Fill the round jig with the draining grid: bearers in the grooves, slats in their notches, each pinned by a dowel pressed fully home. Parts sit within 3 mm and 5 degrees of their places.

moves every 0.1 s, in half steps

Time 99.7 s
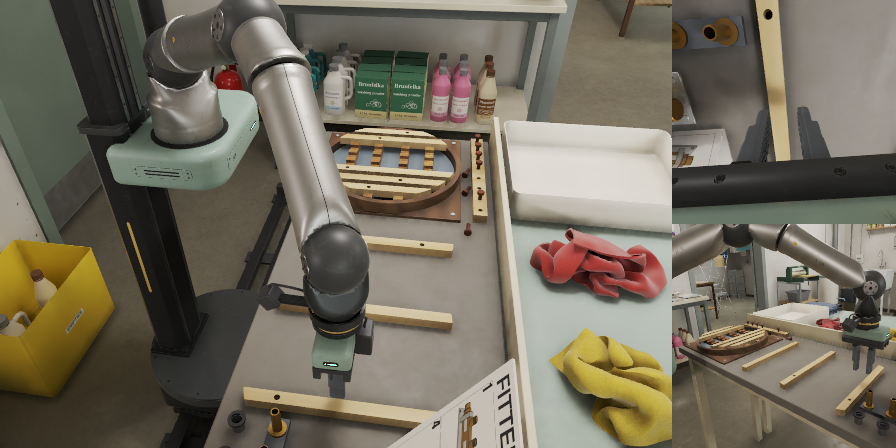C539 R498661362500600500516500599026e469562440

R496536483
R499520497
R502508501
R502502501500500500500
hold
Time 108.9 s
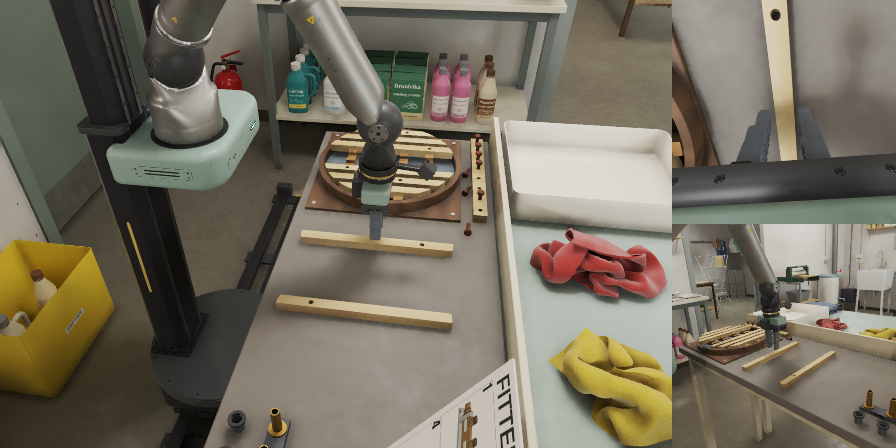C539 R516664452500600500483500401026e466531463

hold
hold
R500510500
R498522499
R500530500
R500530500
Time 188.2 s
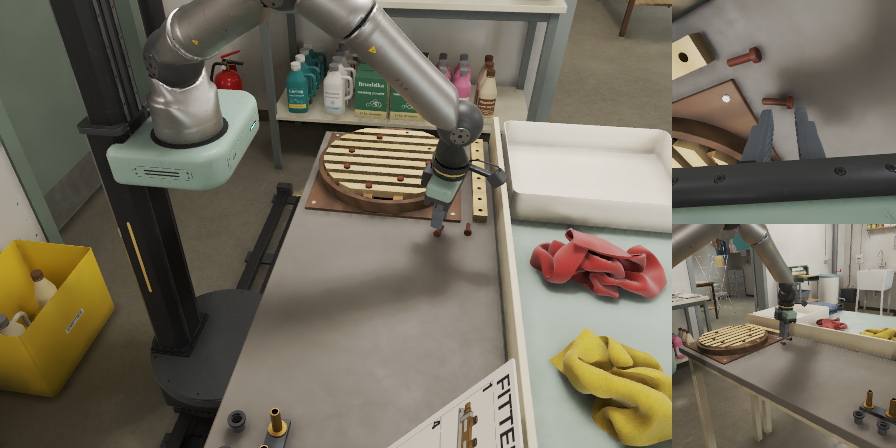C539 R547665461496599516450511414021e481549458

R498496499524556510500
R498496499526556511500
R499498502526554511500
R500498500523554512500
R500498500523554512500
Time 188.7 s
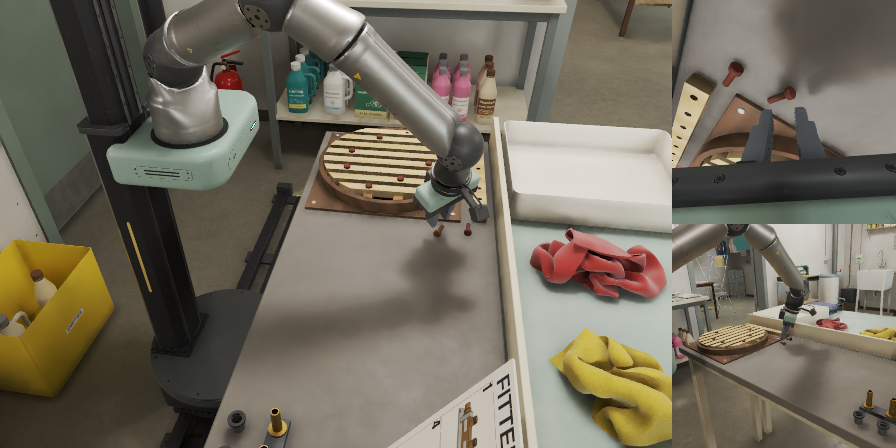C539 R547664461501592540412519457021e477554451

R502498501526554511500
R503496499526556511500
R503498497524556510500
R501500498524554510500
R501500498524554510500e470508472
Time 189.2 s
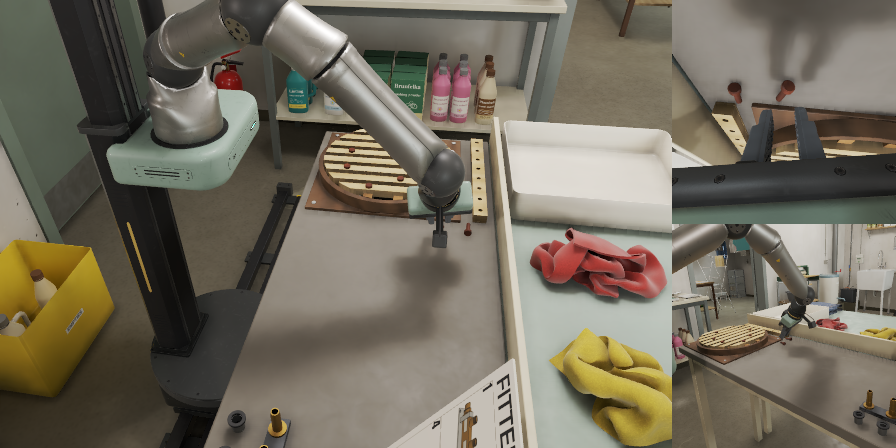C539 R548664461516582555401514507021e471556444

R502500494524552510500
R502504494520546508500
R502508494517538507500
R502514496509522504500
R499520497504508502500
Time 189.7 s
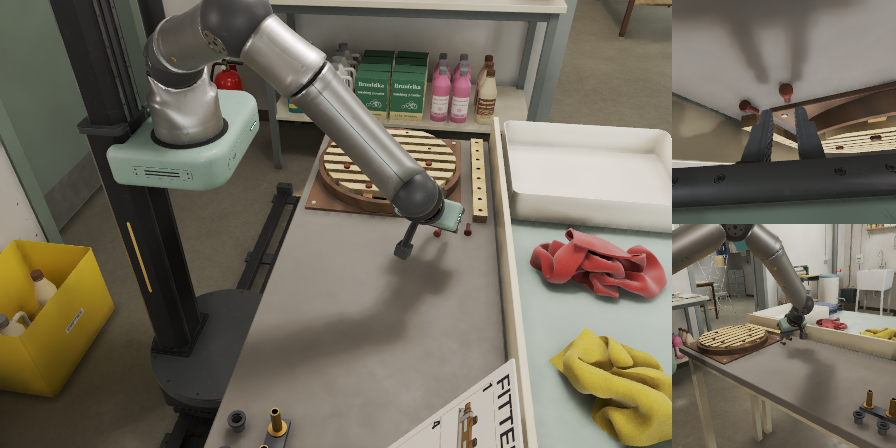C539 R548665459534573559413501550021e466559439

R500514500
hold
R500500500500500500500
hold
R499500502
R500500506499498502500
R500500511498496504500
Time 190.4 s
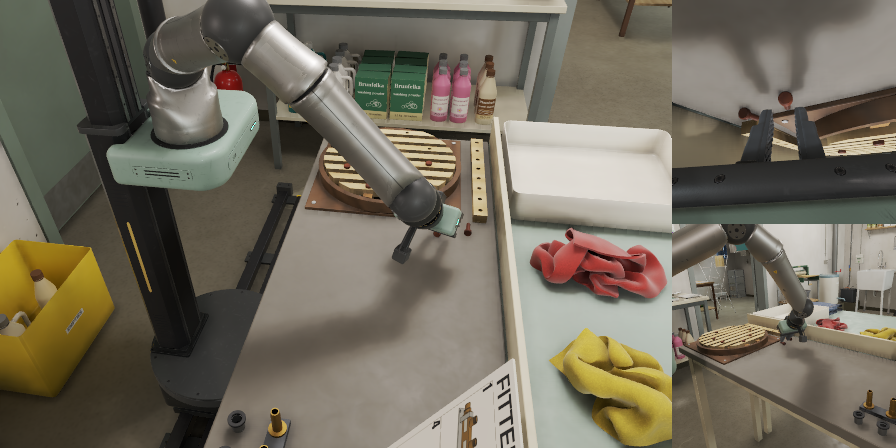C539 R548667460534573559414500550021e466560438

R501508509499496502500
R498514504
R500518500
R500516500
R500512500
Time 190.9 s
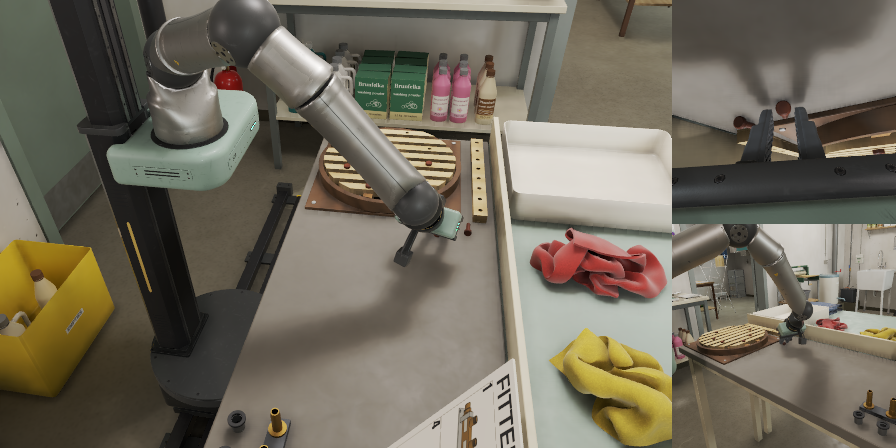C539 R548671461532574560413499549021e468562438

R500506500
hold
R500502500500500500479
hold
hold
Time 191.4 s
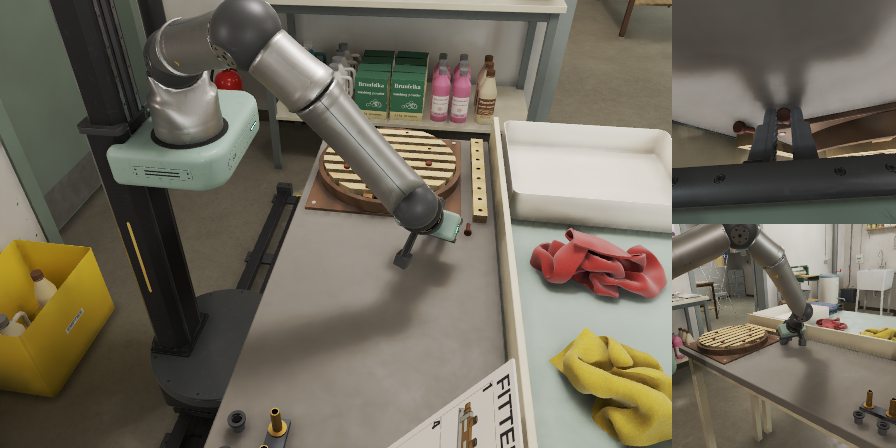C539 R548672461532573560413499549013e468563438

hold
R500496500
R500480500
R501458503
R499430513499498502500e483448519
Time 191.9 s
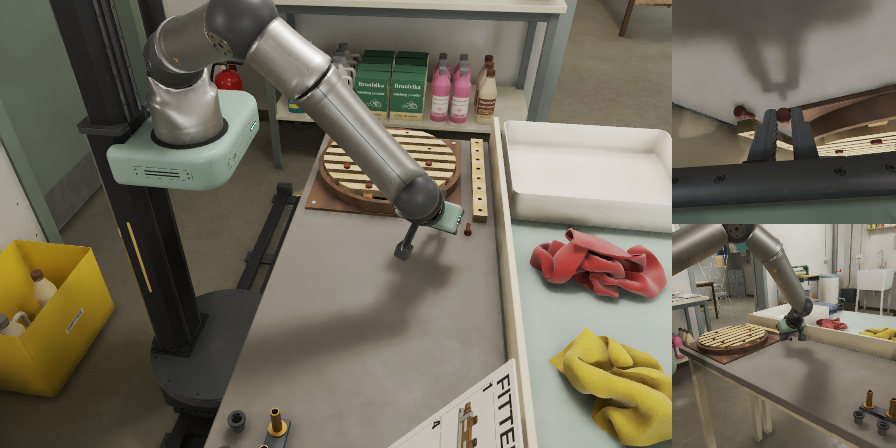C539 R548665461532574559413499549013e467559439

R499414528493496501500
R501426555477486499500
R502450583457474499500
R502476590445470501500
R500492582442468500500
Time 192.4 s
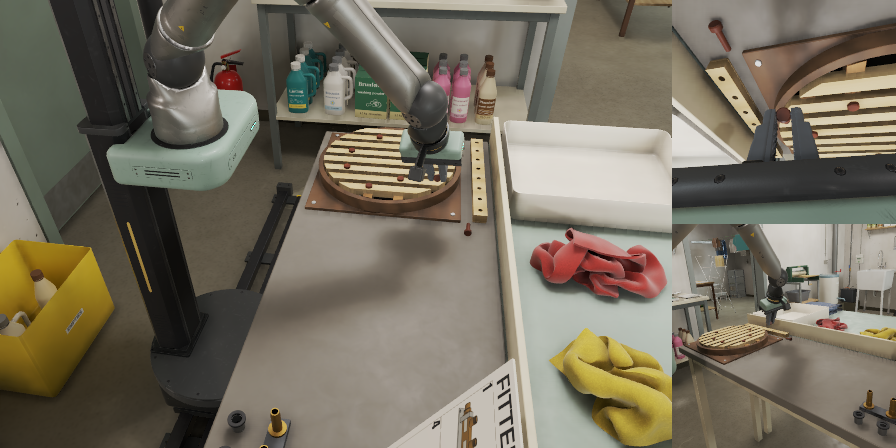C539 R548651480523590536405513528013e470536461

R500500574442466500500
R501500570440466499500e531456639
R502500568440468499500e526470636
R502502568442468500500e522482639
R505500571440468499500e518494640
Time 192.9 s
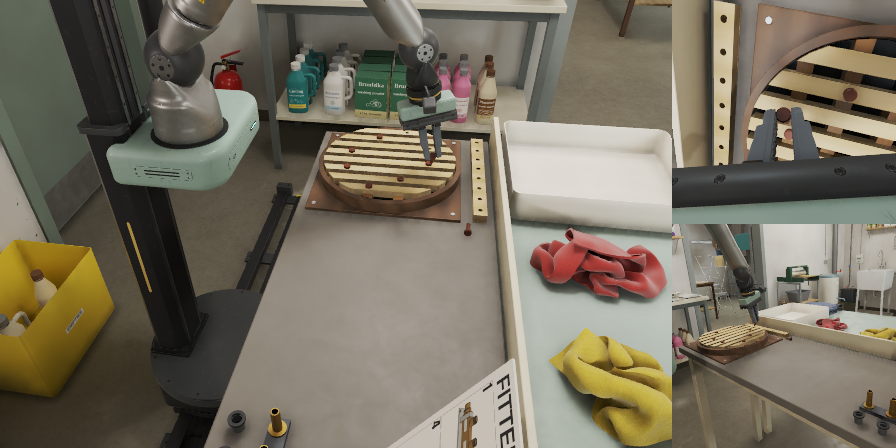C539 R549651500520597489403518487013e478525499

R507498572440468499500e514506634
R508498575442468500500e512516633
R509498577442468498500e507526633
R509502577447472497500e503534627
R506506574457478499500
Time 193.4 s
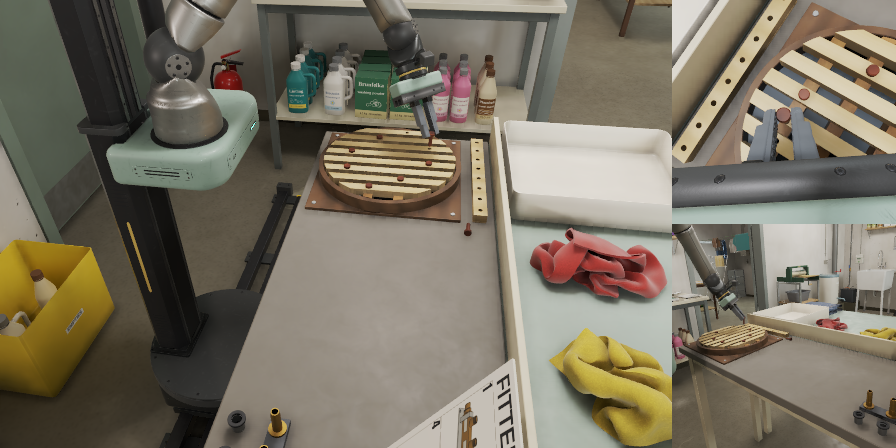C539 R551650519529582452411505455013e480530535

R504514552474488500500
R502520527
R502516512
hold
hold
hold
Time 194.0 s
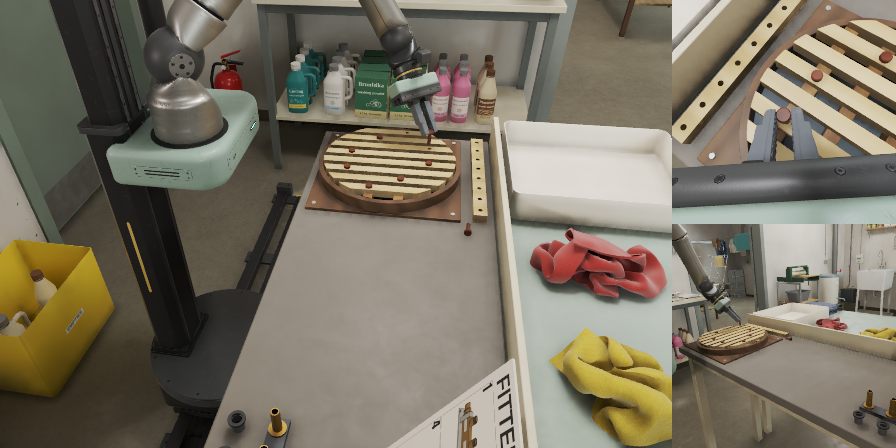C539 R551653527532576444413500450013e482535544

R501508498503498497500
R503516499507498494500
R503516499
R500514500
R500516500
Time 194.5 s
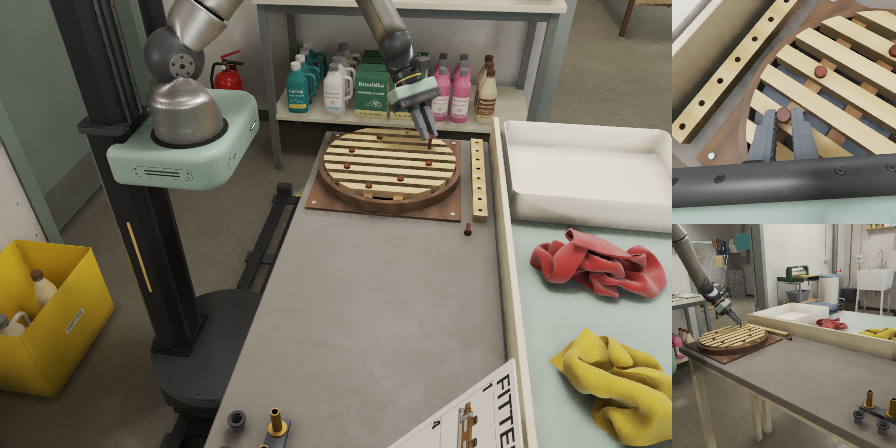C539 R552656527534577447414504450013e482536545

R500522500
R503518499
R500514500
R500512500
hold
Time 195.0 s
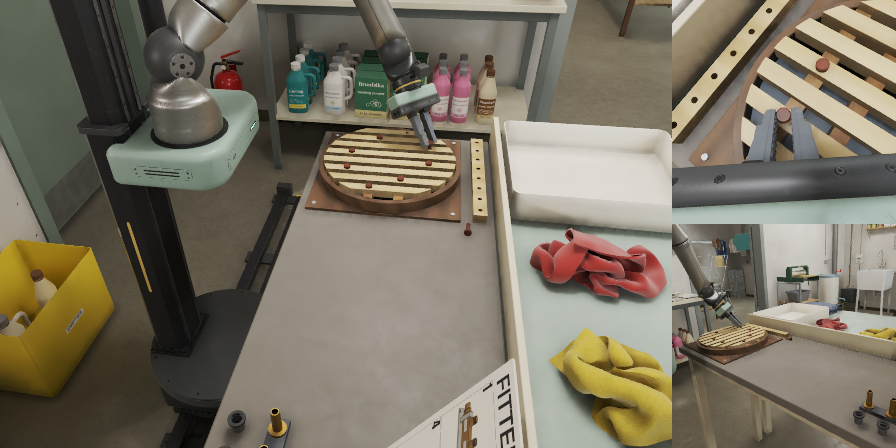C539 R552660527534577446414504450013e484539547

hold
R500500500
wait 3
R500500500500500500510
R500500500500500500509
hold
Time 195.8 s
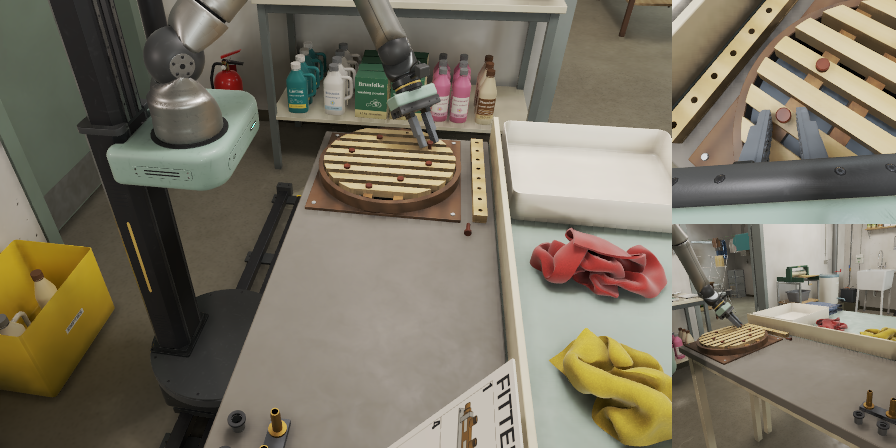C539 R552660527534577447414504450022e484539546

hold
R500500500502500501500
R500500500510500506500
R500500500521500513500
R501500498531500519500
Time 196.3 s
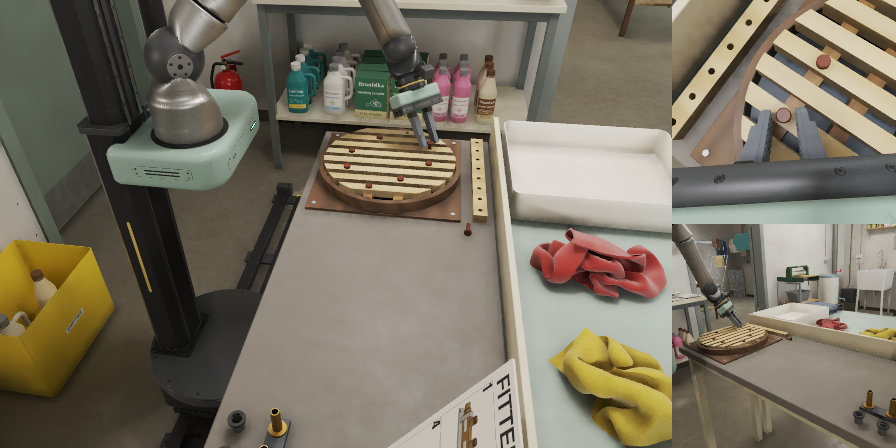C539 R552661527529585456413503450022e485537541

R500498500537500526500
R500494500542500528500
R500494500543500527500
R503496499540498523500
R503498499533498520500
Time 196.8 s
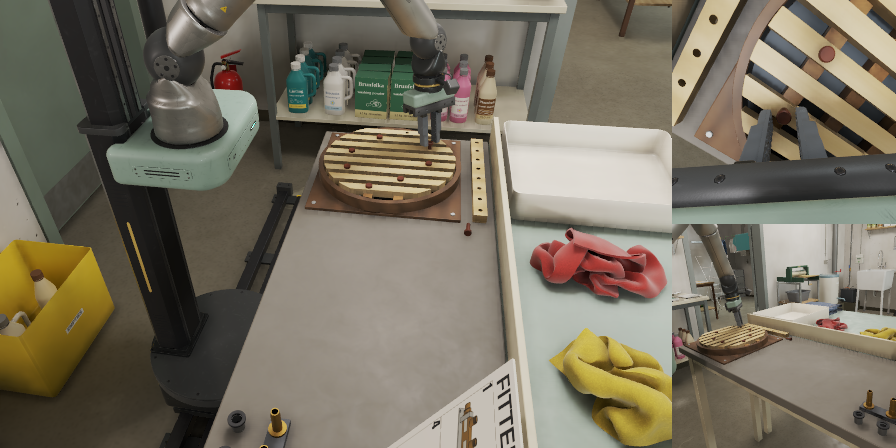C539 R552659527508599487413501450022e490535511

R503498499524500516500
R500498500515500511500
hold
R500500500502500501478
hold
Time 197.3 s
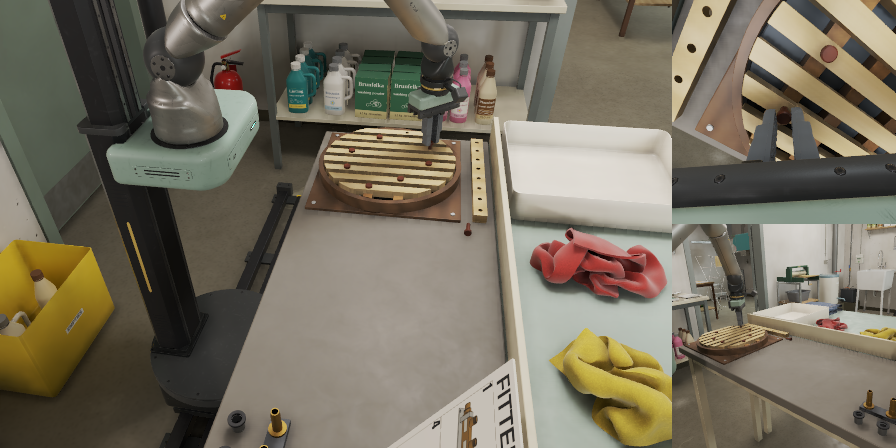C539 R552659527500600500413500450013e492538501

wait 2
R500504500
R500508500
R500516500
R500522500
R500526500
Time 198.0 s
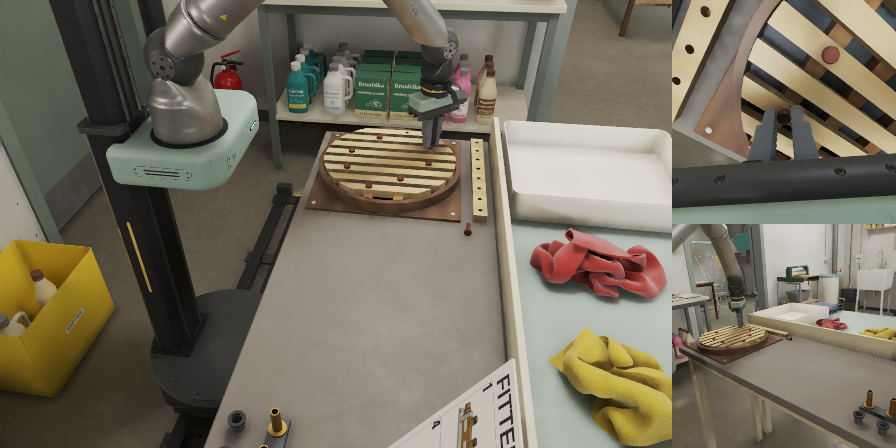C539 R552661527500600499413500450013e492539501

R500528500
R500522500
hold
R500512500
R500506500
R500504500
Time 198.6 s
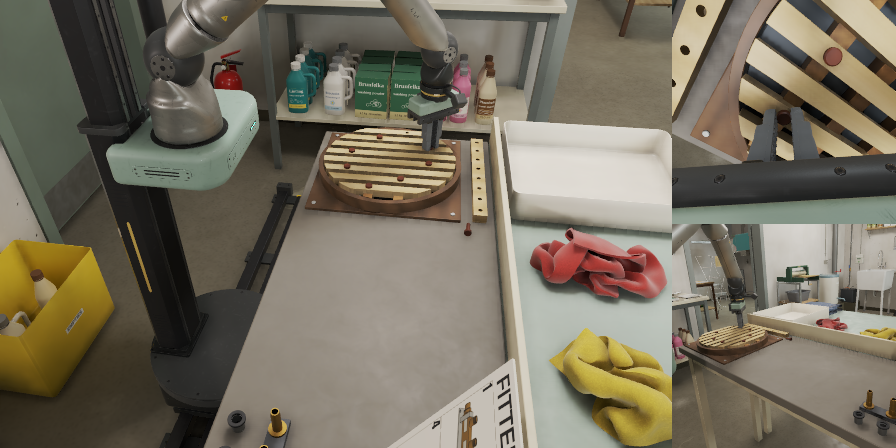C539 R552662527500600499414500450013e493540502

hold
hold
R500500500
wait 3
R500500500500500500510
R500500500500500500508
hold
hold
R501498498
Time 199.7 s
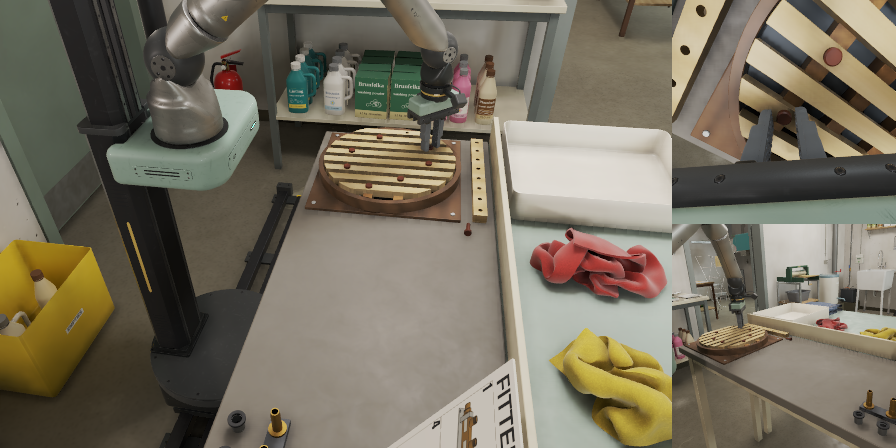C539 R552662527500600500414500450021e493540502

R500486494
R503474482502502501500
R508476449513512501500
R512484418523522503500
R516490400533530505500
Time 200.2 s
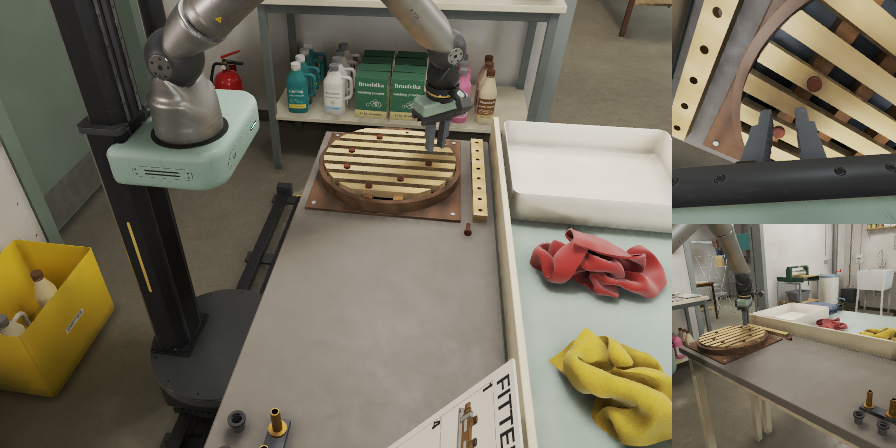C539 R554657516500600508409503458021e490538491

R516494398539536505500
R518496395543540505500e473548367
R520496396545542506500e467560371
R520498396545542506500e465566386
R520500396543540507500e468574400
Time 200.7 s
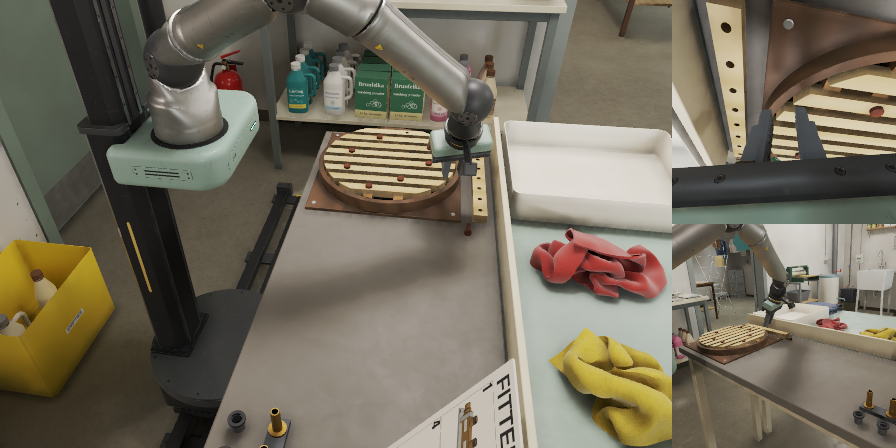C539 R559656487505588547400507497021e482552457

R520508396539536505500
R519520402533532503500
R515534422523522503500
R510546444513512501500
R506544470506506500500
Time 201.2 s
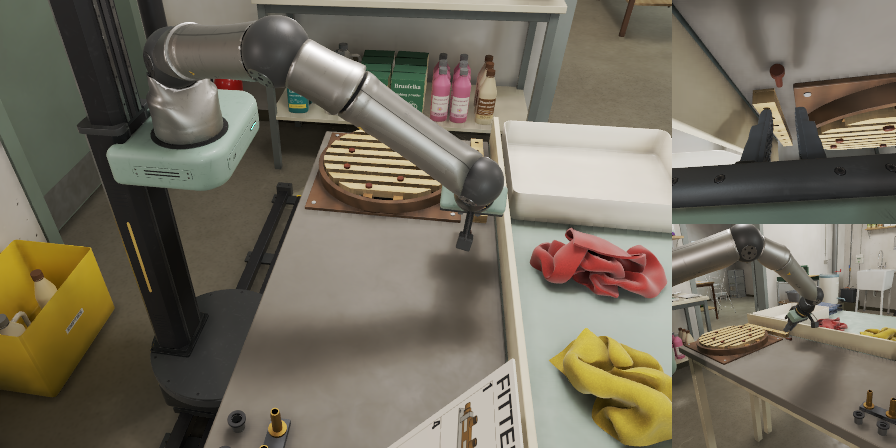C539 R563663463517574566403501523021e478573441

R502532490
R500516500
hold
hold
hold
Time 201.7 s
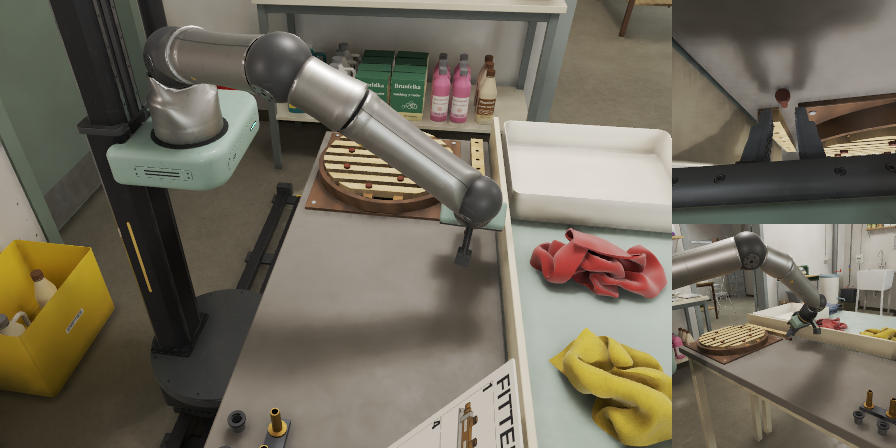C539 R563667462517573566403501524021e479576440

R500508500498500499500
R500516500497500501500
R500520500
R500516500
R500512500
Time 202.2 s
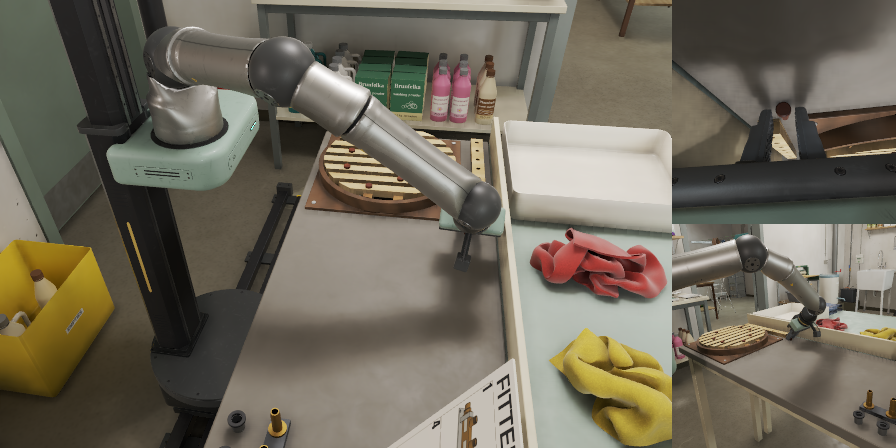C539 R563671462517574565403500524021e480578441

R500508500
hold
R500500500500500500479
R500500500
hold
hold
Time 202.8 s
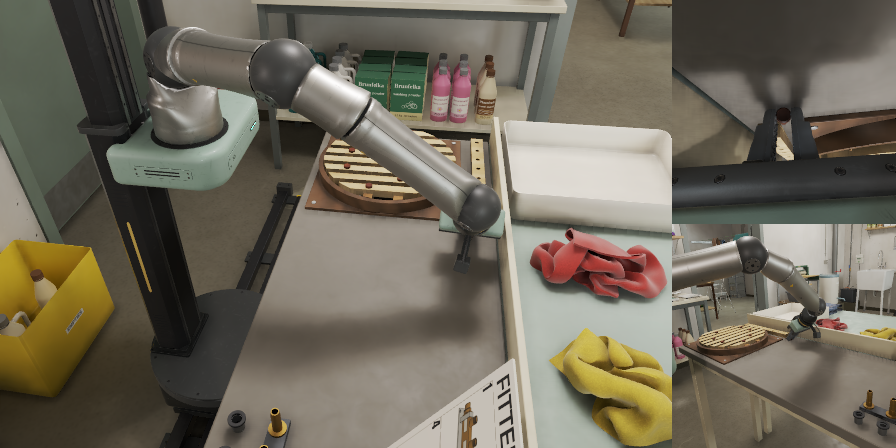C539 R563672462517574565403500524013e480579441

R500498500
R500482500
R499460502
R496434509
R495416522498498499500e477434508
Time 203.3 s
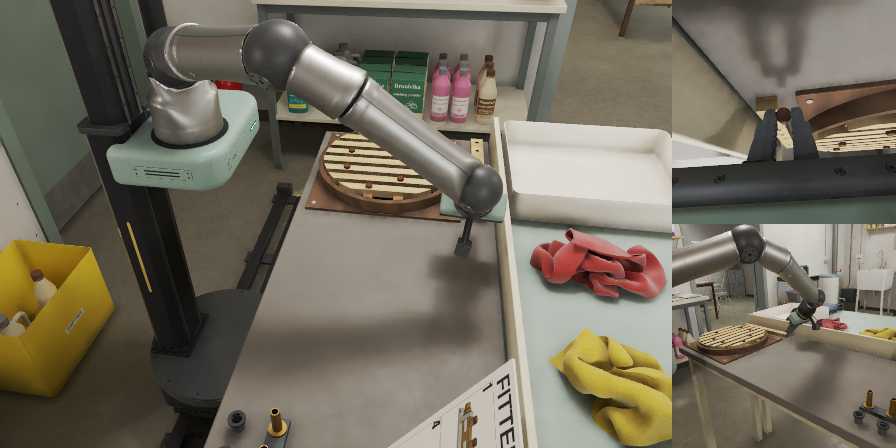C539 R563661463517574565403501524013e478572441

R485426552484490496500e479412524
R476446579471482492500
R472470594459476489500
R470488598453472487500
R471498596450470486500
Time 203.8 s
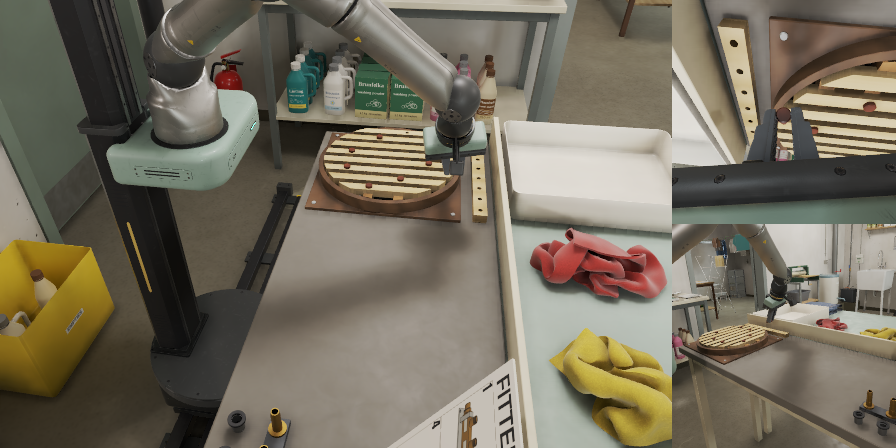C539 R556651486514591540401515501013e475545457

R473502591445468486500
R475504587445468486500
R477502581448470485500e508442642
R478498578450470486500e503456638
R478498578451472488500e498468640
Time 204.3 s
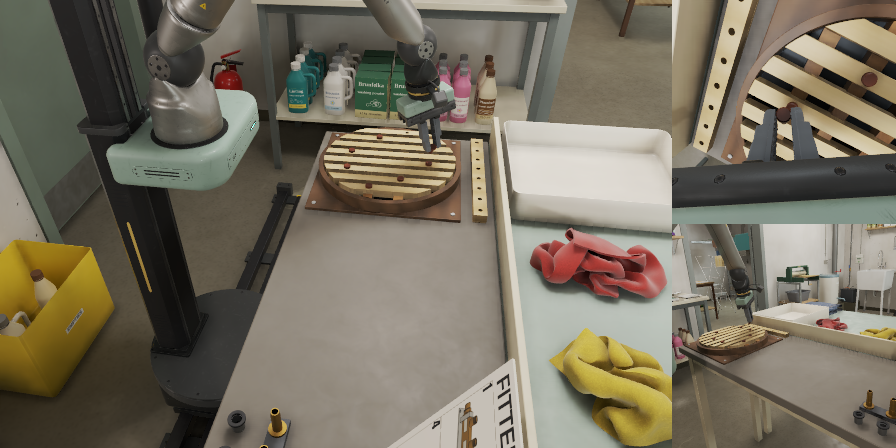C539 R549651510522597497409520463013e478526494

R480498580452472486500e495480637
R480498578452474486500e491492631
R482496579453474487500e487502629
R480496589452474486500e486512626
R478500595454476485500e490522613
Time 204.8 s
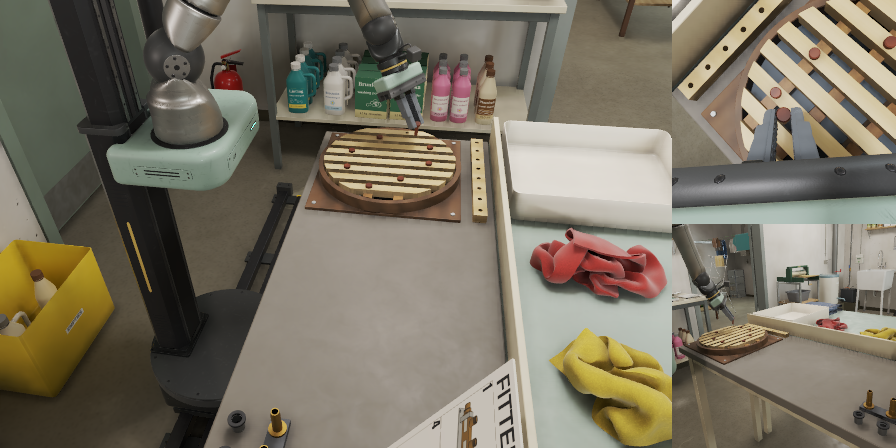C539 R543650534540584463425507434013e475525530

R482506586463480489500
R486510566477486493500
R490518539
R494520519
hold
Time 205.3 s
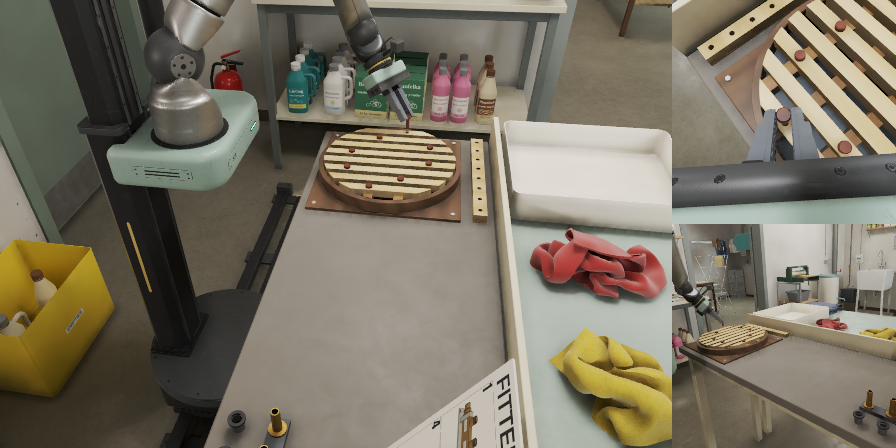C539 R541654547547576456431500428013e476531546

hold
hold
hold
R501506498496500505500
R501512498494500508500
R503514499
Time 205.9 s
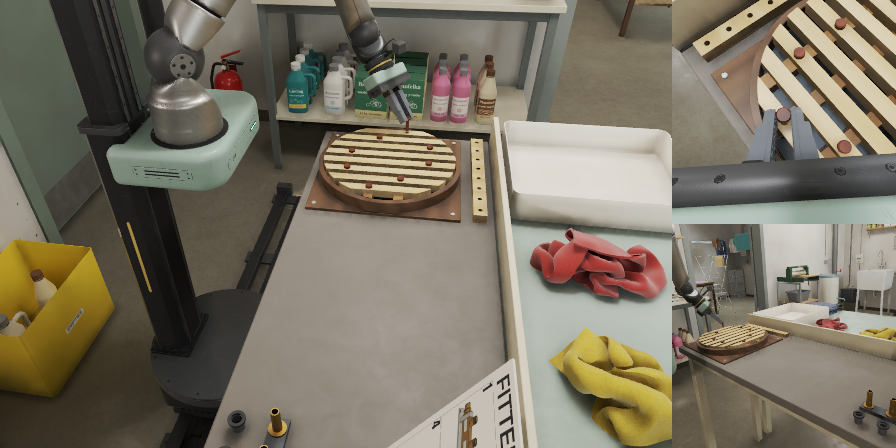C539 R541655546544577454431496428013e477532546

R501514498499500502500
R500518500
R500520500
R501518498
R501514498
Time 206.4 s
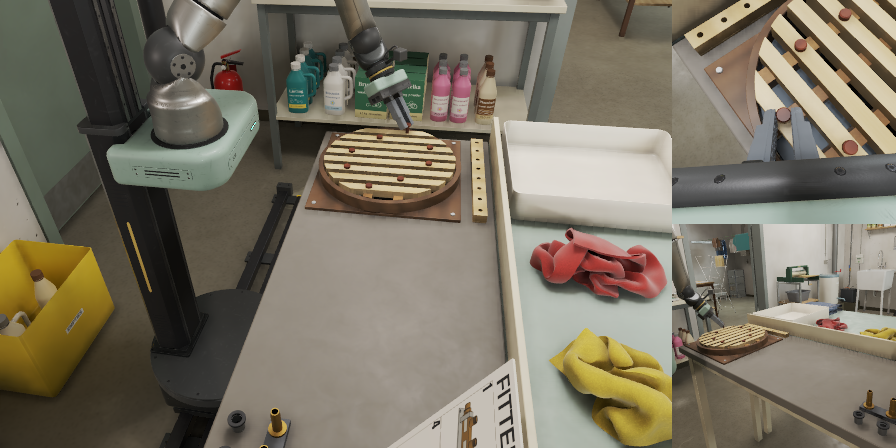C539 R541659546544577454431496428013e479535548

R501512498
hold
hold
R500502500500500500510
R501502498500500500509
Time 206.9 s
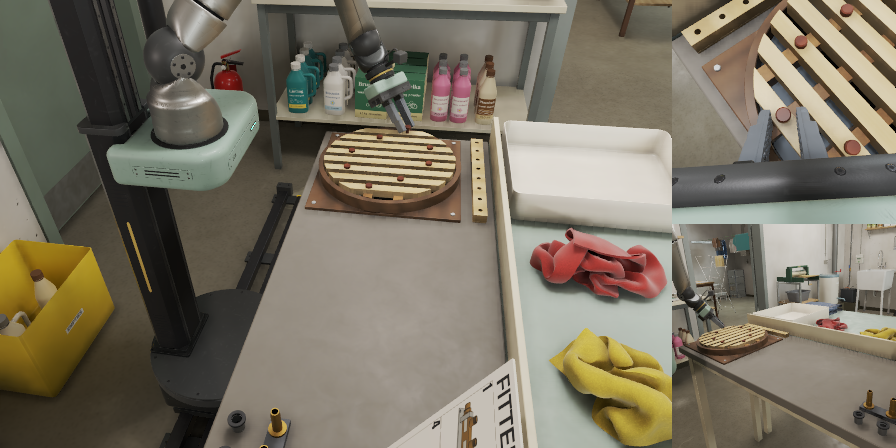C539 R541661546544577454431496428023e480536548

hold
hold
R499500502501500503500
R499498502506500507500
R500498500514500512500
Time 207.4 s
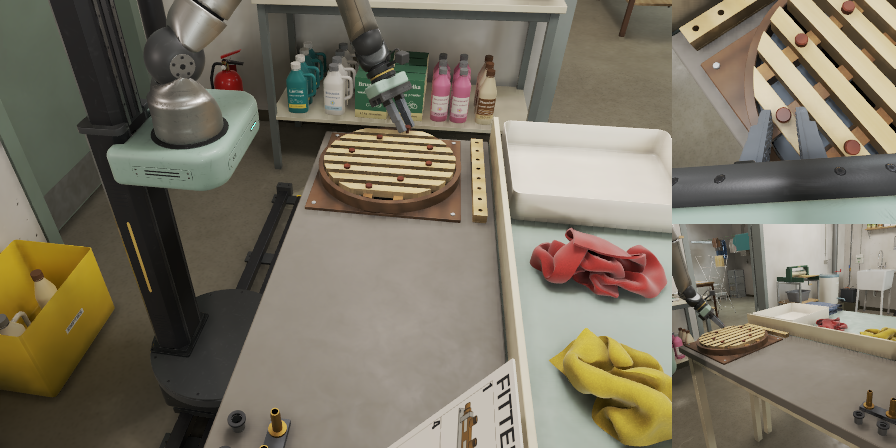C539 R541661546541580456431496427022e480535547

R498498499523502523500
R499498502531502530500
R502496501538502533500
R500494500539500536500
R501494498536500532500
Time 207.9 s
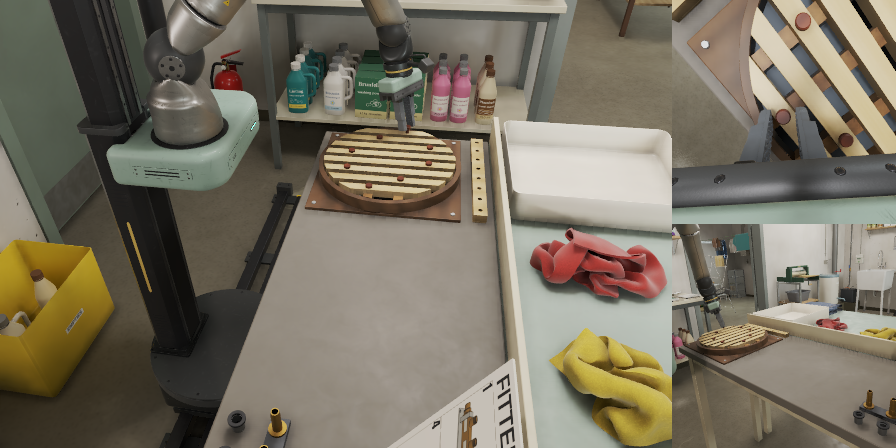C539 R541660546517597481431498427022e486532523

R502498501530500528500
R502500501521500522500
R500498500515500515500
hold
R500500500504502502478
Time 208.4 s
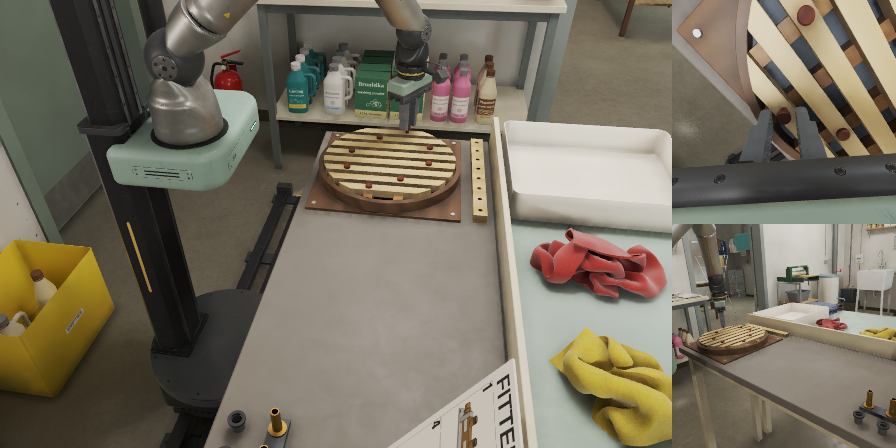C539 R541659546500600499431500427021e490536507

hold
R500502500500500500500
hold
hold
R501506498
R501512498
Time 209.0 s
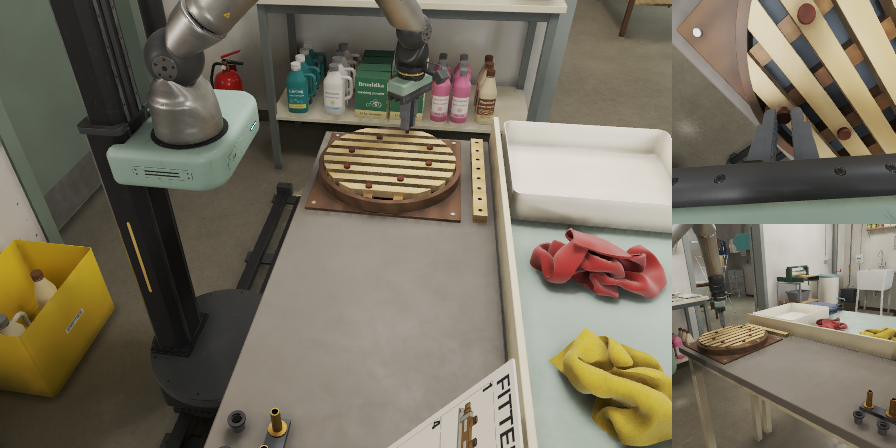C539 R541659546500600500431500428013e491536507

R501520498
R501524498
R500526500
R500524500e512516496
Re509510495
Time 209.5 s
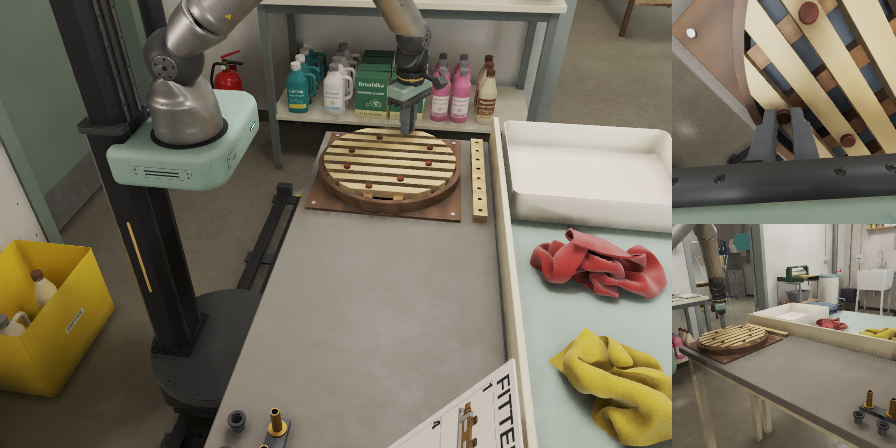C539 R541662546501600499431500428013e492538507

R501512498
R501506498
R501502498
hold
hold
R500502500500500500510
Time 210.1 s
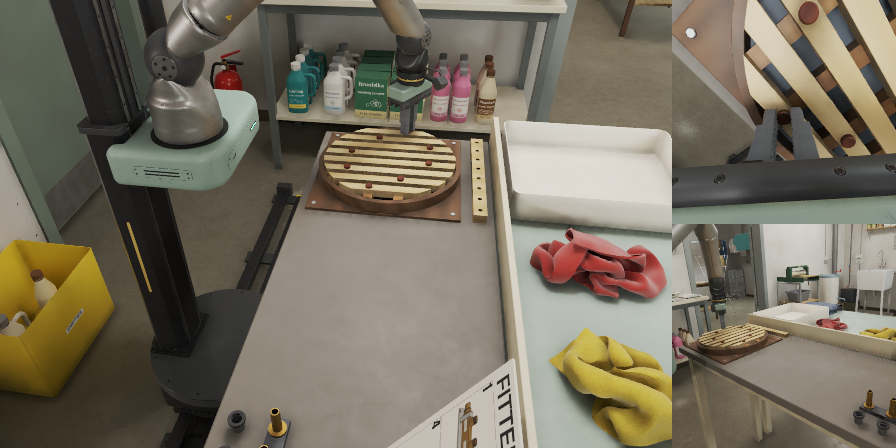C539 R541662546500600500431500428013e492538507

R500502500500500500508
hold
hold
R500490500
R500472500
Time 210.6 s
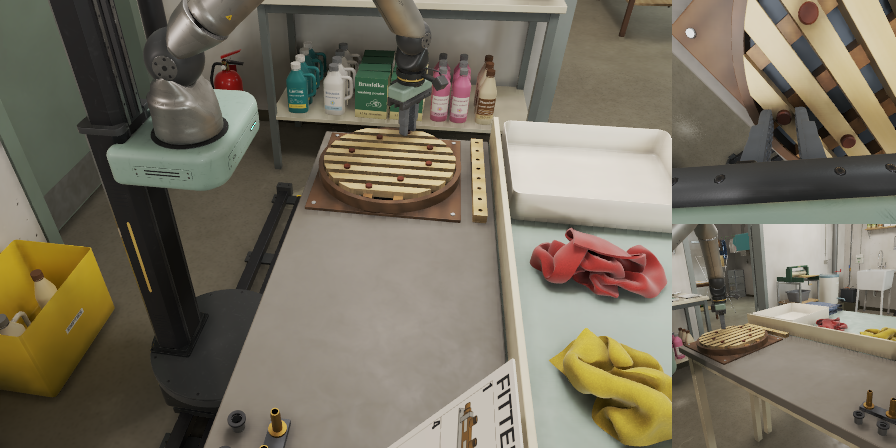C539 R541662546500600500431500428021e492538507

R500448500500500500524
R501424498
R500414500
R500416500
R500432500
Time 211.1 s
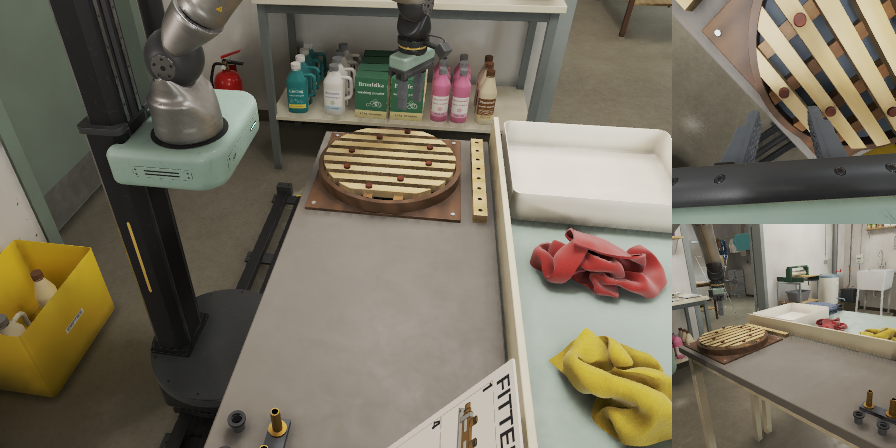C539 R541644546501600500431500428045e482528505

R500454500e482484490
R500474500
hold
hold
hold
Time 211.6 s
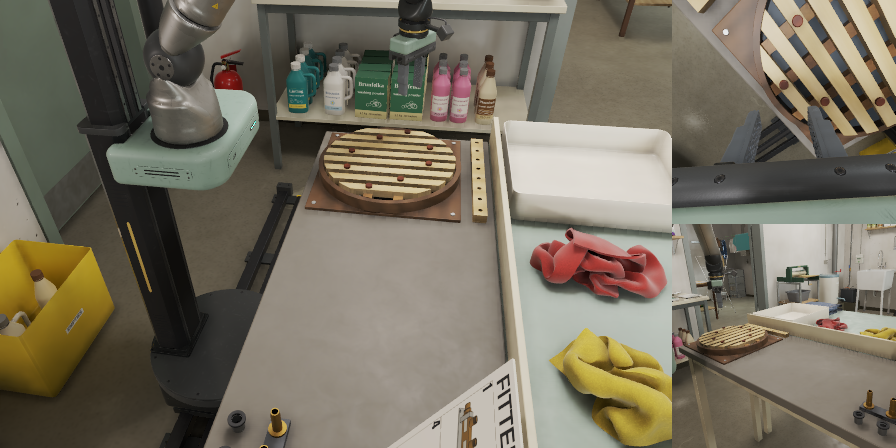C539 R541635546500600500431500428045e479526503

hold
hold
hold
hold
hold
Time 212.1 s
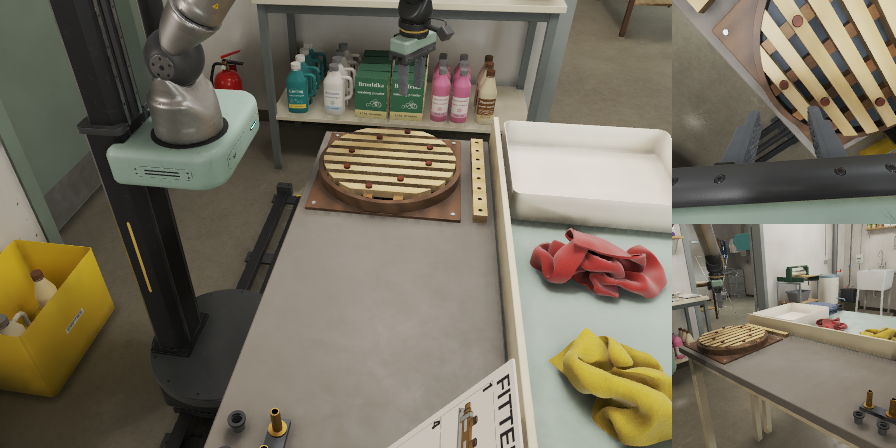C539 R541635546500600500431500428045e479526503

hold
hold
hold
hold
hold
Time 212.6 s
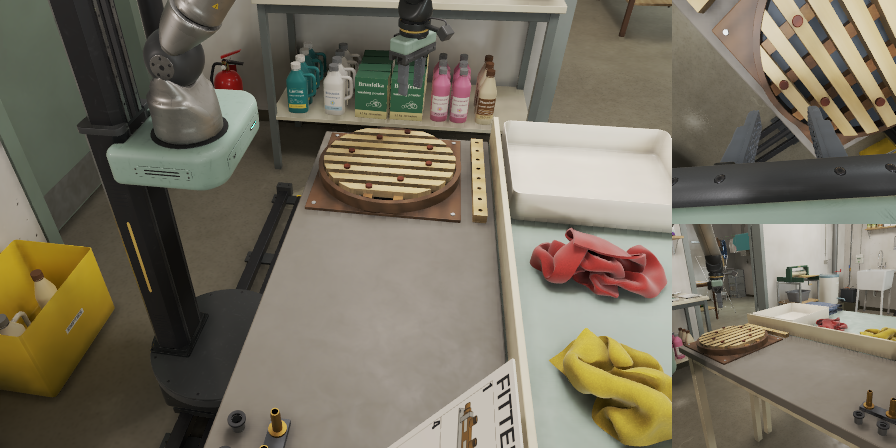C539 R541635546500600500431500428045e479526503

done
